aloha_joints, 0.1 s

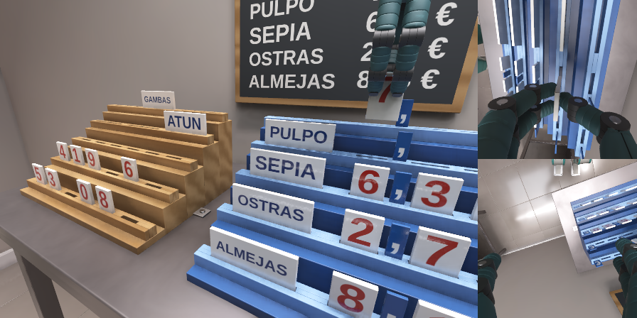R joints 123 53 -67 80 118 -115 -27, 422 -121 417, 0 0 -100, 0 100 0, 126, tips 0 -75 146, 12 74 147, -12 74 147. L joints 115 53 -93 83 -62 87 66, 495 143 222, -6 -2 -100, 96 27 -7, 0, tips 0 8 144, 12 -7 146, -12 -7 146. Torso joints 483. Base. Head 45 19. Camera 174 66 222, 67 67 -32, 71 -71 0
[2.008, 0.932, -1.628, 1.454, -1.090, 1.519, 1.146, 0.00, 0.000, 0.008, 0.144, 0.012, -0.007, 0.146, -0.012, -0.007, 0.146, 2.140, 0.926, -1.161, 1.402, 2.061, -2.001, -0.470, 1.00, 0.000, -0.075, 0.146, 0.012, 0.074, 0.147, -0.012, 0.074, 0.147, 0.483, 0.000, 0.000, 0.000, 0.784, 0.324]

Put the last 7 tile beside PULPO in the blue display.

[1.994, 0.937, -1.630, 1.466, -1.096, 1.502, 1.151, 0.00, 0.000, -0.019, 0.127, 0.012, 0.016, 0.133, -0.012, 0.018, 0.132, 2.140, 0.925, -1.161, 1.401, 2.061, -2.000, -0.470, 1.00, 0.000, -0.075, 0.146, 0.012, 0.074, 0.147, -0.012, 0.074, 0.147, 0.483, 0.000, 0.000, 0.000, 0.783, 0.324]
